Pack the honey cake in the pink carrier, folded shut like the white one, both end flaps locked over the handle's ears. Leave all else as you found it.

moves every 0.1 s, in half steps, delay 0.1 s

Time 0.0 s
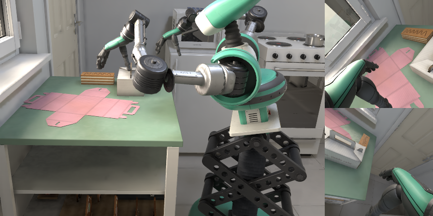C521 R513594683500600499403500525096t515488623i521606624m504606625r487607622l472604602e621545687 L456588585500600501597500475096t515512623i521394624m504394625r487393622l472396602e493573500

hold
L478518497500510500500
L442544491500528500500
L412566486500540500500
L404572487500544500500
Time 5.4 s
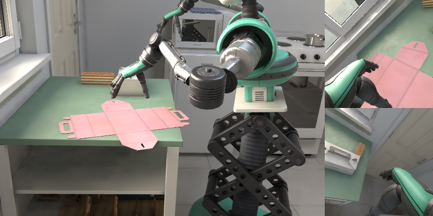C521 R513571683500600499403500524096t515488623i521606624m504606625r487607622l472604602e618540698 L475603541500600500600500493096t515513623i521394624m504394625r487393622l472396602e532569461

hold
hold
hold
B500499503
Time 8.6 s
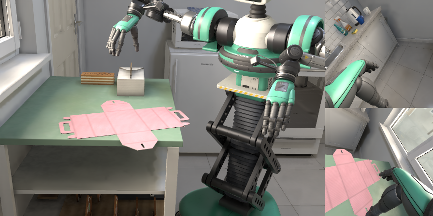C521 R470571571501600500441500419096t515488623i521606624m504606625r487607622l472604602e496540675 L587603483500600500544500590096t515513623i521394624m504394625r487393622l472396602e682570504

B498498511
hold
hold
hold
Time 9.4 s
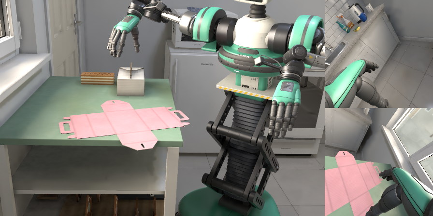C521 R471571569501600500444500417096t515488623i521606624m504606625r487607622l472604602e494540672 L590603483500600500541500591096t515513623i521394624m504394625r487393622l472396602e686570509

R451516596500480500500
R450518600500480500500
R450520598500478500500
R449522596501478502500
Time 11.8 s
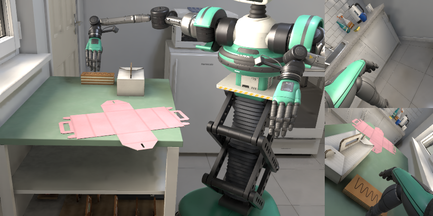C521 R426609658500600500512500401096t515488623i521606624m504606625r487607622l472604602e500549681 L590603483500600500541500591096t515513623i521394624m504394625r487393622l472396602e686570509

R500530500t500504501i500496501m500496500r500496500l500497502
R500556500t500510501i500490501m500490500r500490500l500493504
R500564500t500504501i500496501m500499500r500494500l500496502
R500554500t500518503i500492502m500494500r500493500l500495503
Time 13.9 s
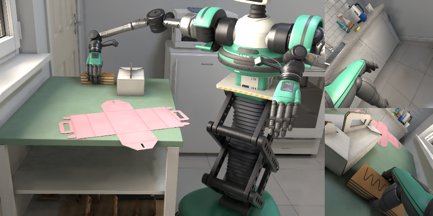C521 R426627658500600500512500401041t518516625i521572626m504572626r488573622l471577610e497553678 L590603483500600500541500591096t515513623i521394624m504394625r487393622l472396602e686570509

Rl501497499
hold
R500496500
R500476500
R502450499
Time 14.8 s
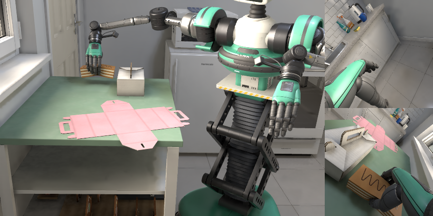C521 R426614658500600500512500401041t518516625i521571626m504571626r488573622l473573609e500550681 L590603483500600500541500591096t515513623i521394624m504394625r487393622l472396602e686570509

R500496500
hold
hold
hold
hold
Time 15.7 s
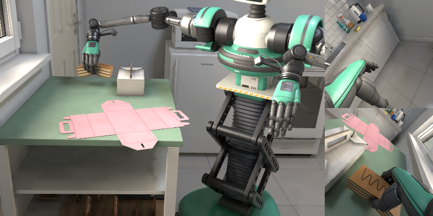C521 R423611647500600500501500400040t518516625i521571626m504571626r488572622l473573609e500549681 L590603483500600500541500591096t515513623i521394624m504394625r487393622l472396602e686570509

R484476389500530500500
R487478392500530500500
R497480395498530501500
R508484396498532501500
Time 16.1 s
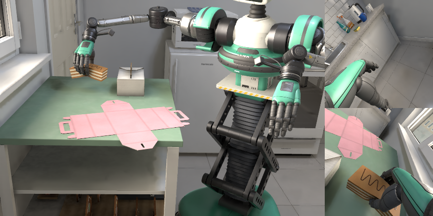C521 R420607624500600500480501402040t518516625i521571626m504571626r488572622l473573609e498549679 L590603483500600500541500591096t515513623i521394624m504394625r487393622l472396602e686570509

R521488397500534500500
R534492399500536500500
R546496401499536503500
R553500403499538503500
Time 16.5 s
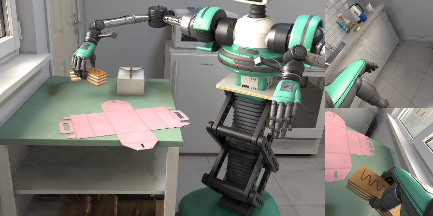C521 R425606603500600500457501410040t518516625i521571626m504571626r488572622l473573609e497548678 L590603483500600500541500591096t515513623i521394624m504394625r487393622l472396602e686570509

R558502405498538501500
R562502404499538498500
R562502404499538498500
R560504405500538500500
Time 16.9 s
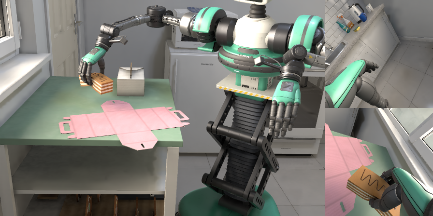C521 R437607583500600500435500424040t518516625i521571626m504571626r488572622l473573609e495547675 L590603483500600500541500591096t515513623i521394624m504394625r487393622l472396602e686570509

R560504407498538501500
R562504406498538501500
R566510409500532500500
R567516413500526500500e466548416
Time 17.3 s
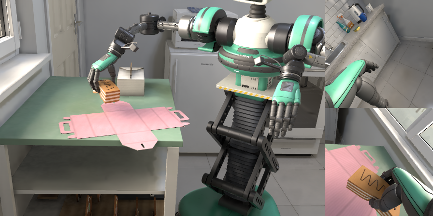C521 R450608564500600500418500443040t518516625i521571626m504571626r488572622l473573609e488555664 L590603483500600500541500591096t515513623i521394624m504394625r487393622l472396602e686570509

R570522416500520500500e474546414
R573526419500516500500e481546411
R572534426500514500500e488546413
R562538436500512500500
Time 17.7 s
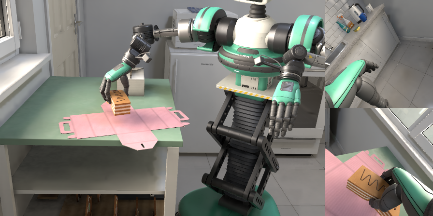C521 R464613546500600500411500454040t518516625i521571626m504571626r488572622l473573609e482566646 L590603483500600500541500591096t515513623i521394624m504394625r487393622l472396602e686569509

R540536458500508500500
R519534481
R504536499
R501534502
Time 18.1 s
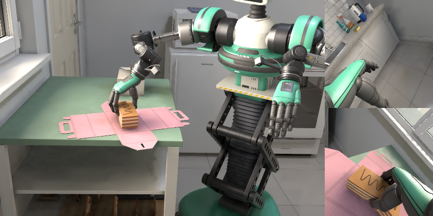C521 R471621539500600500409500459040t518516625i521571626m504571626r488572622l473573609e481572635 L590603483500600500541500591096t515513623i521394624m504394625r487393622l472396602e686570509

R500522500
hold
hold
hold
Rt496503499i500505500m500505500r500503500l500505500
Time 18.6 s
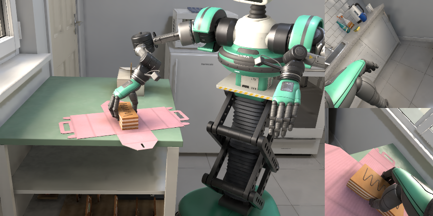C521 R471625539500600500409500459040t518516625i521571626m504571625r488572622l473573609e482574635 L590603483500600500541500591096t515513623i521394624m504394625r487393622l472396602e686570509

Rt496497499i500512499m500512499r500509500l500508500
Rt496490499i500519499m500519499r500513500l500515500
Rt497482499i500520499m500518500r500515500l500513499
Rt499481499i500514500m500513500r500515500l500511498
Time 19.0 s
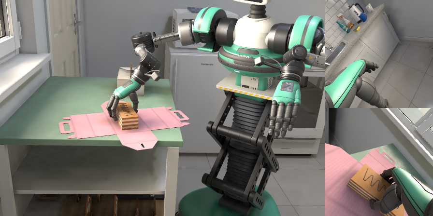C521 R471625539500600500409500459061t514510624i521586625m504586625r488583622l472586610e482574635 L590603483500600500541500591096t515513623i521394624m504394625r487393622l472396602e686570509

Rt501490500i500506500
Rt502498500i500501500m500502500l500504499
Ri500499500l500504499
hold
R500498500
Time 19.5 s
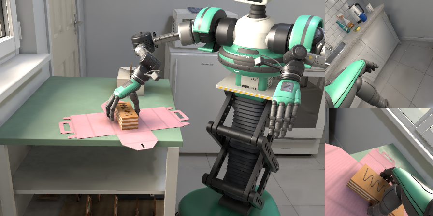C521 R471625539500600500409500459082t515498624i521595625m504595625r488595622l472595607e482574635 L590603483500600500541500591096t515513623i521394624m504394625r487393622l472396602e686570509

hold
R500496500
R500490500
R501470502
R501448502
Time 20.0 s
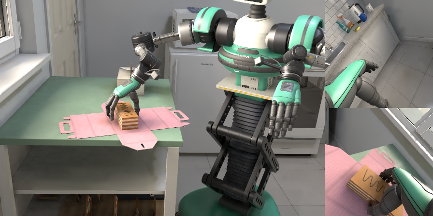C521 R471623539500600500409500459082t515498624i521595625m504595625r488595622l473594607e482574635 L590603483500600500541500591096t515513623i521394624m504394625r487393622l472396602e686570509

R502436499
R500440500
R500462500
hold
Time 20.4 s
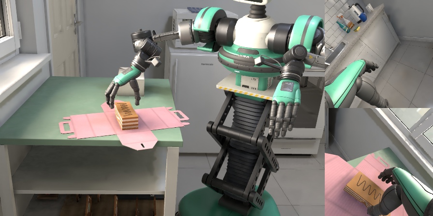C521 R471612539500600500409500459082t515498624i521595625m504595625r488595622l473594607e481571634 L590603483500600500541500591096t515513623i521394624m504394625r487393622l472396602e686570509

R500498500
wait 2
Rt500499500i499502500m500494499r500499500
Rt500496500i498505500m500474492r500482497l500494502
Rt500492500i496508500m501454470r501457482l503468500
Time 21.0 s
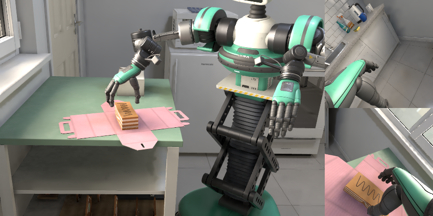C521 R471611539500600500409500459082t515498624i521595625m504594625r488595622l473594607e481571634 L590603483500600500541500591096t515513623i521394624m504394625r487393622l472396602e686570509

Rt500491499i495508499m502458455r502450458l507446479
Rm502477460r502467452l506454455
Rr502487467l503479457
Rr501498488l500499474
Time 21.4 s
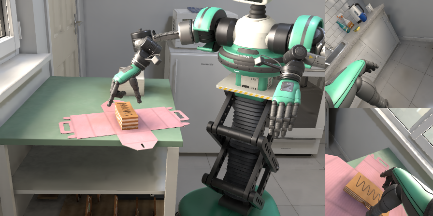C521 R471611539500600500409500459071t515489623i516605624m506545582r489542583l479540587e481571634 L590603483500600500541500591096t515513623i521394624m504394625r487393622l472396602e686570509

Rm500500498l499503491
Rt500505501i500499500m500500499r500500496l500501495 L498500501t500495501i500501500m500501500r500501500l500501500
R480498497t500511501i500493501 L469500509500506500500t500490501i500506501m500507500r500507500l500505503
R453494487500502500500t500514501i500489501 L429502516501516502500t500491501i500511501m500512500r500512500l500508504
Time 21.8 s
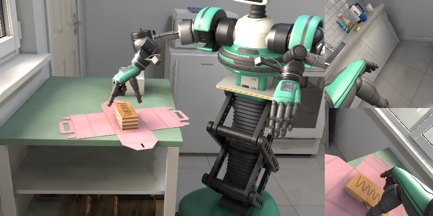C521 R471611539500600500409500459069t515489623i515603625m506544575r490540570l478539561e481571634 L590603483500600500541500591096t515511623i521395624m504394625r487393622l472396602e685570508

R432494482t500513497i500491500 L400504523501522502500t500493500i500507500m500512500r500512500
R427496479498502501500t500511491e498492484 L392504525500522500500t500495500i500505500m500505500r500505500l501506503
R428496481499504503500t501513483i500493490 L393504527500522500500r500503500l500502501
R430492482i500491485 L395502526501522502500i500503500m500501500r500501500l500502501
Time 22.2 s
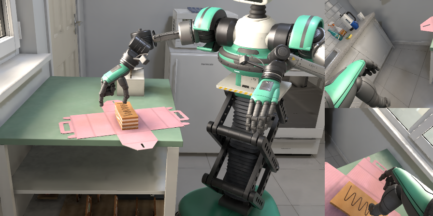C521 R459610535500600500408500460045t516507621i515590626m506544574r490540567l479539559e481570632 L573604487500600501553500585080t515501624i521405625m504406625r488406622l472404606e669580502

R432492482499502503500t500510490i500490483 L395504526501524502500m500502500e406518486
R430492482497504503500t500510497i501490490 L394504525501524502500e407510490
R430496482t500503499i501490496 L394504525501522502500e409506496
R430496482t500503500i500497499 L394504525501522504500
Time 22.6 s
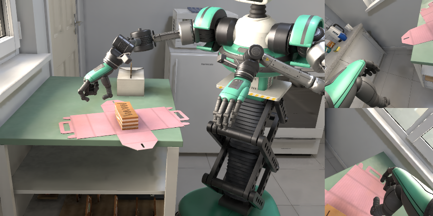C521 R444609531498600499408498462025t516520607i516577608m506544574r490540567l479539559e481569626 L551605493500600501566499575076t515499624i521408625m504407625r488407622l472406608e648584499

R434498481499502503500t500501500i500496500 L395502526501522504500
R441506483499504503500i500498500 L395504526501522504500
R448514484 L394504525501522504500
R456520488 L394504525501522502500
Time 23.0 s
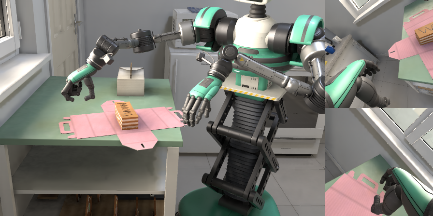C521 R430609528497600499407497464019t516523607i517571608m506544574r490540567l479539559e481569619 L529606499499600503577499564076t515499624i521408625m504408625r488407622l472406608e629585501

R463526490t500503499i500496499m500500498r500501498l500500499 L396504524501522502500
R468530492t500501500i500499500m500499500r500500499l500500501 L396504524501522504500e420480526
R472536493499502503500i500501500m500500501 L400510523501522504500
R475540494i500502500m500500501l500500501 L404518521501522504500
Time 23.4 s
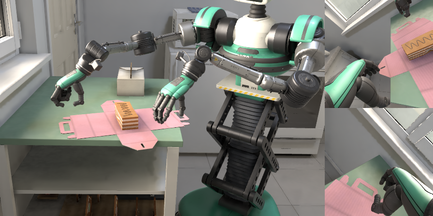C521 R422614525497600499407497464016t516525606i517568607m506544573r490540565l479539559e483570613 L507607504499600504586499550076t515499624i521408625m504408625r488407622l472406608e611582506

R476542493 L409536519501520504500
R479542495 L416556519501518504500e437482543
R486530496 L443550512499512503500e459482529
R493512498 L475524502
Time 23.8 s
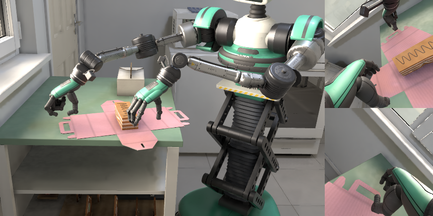C521 R417622524496600499406496465018t516524607i517570607m506544574r490540566l479539560e485573608 L488614509499600505593499537076t515499624i521408625m504408625r488407622l472406608e596578515

hold
hold
hold
hold
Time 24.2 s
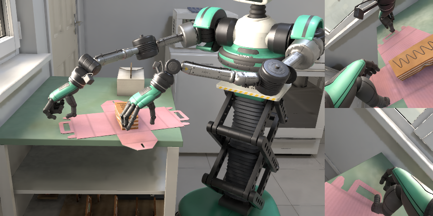C521 R416624524496600498407495465018t516524607i517570607m506544574r490540566l479539560e485573607 L485617510499600505594500535076t515499624i521408625m504408625r488407622l472406608e593577517

R496518499 L496520499501500502500e500500500
R493534498 L492538503e497498503
R496536499501500497500 L494538502e497498503
R498526501 L498526501e498498501
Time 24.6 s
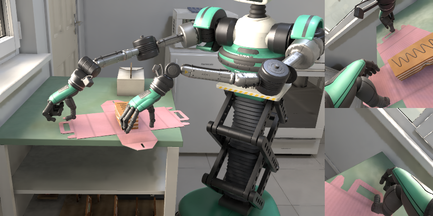C521 R415627523496600498407495465018t516524607i517570607m506544574r490540566l479539560e486574605 L484621510498600505594500535076t515499624i521408625m504408625r488407622l472406608e593577517

R500520500500500500500 L500520500e499498498
R502518499 L500516500e499498498
R501512502 L500510500e500498500
hold
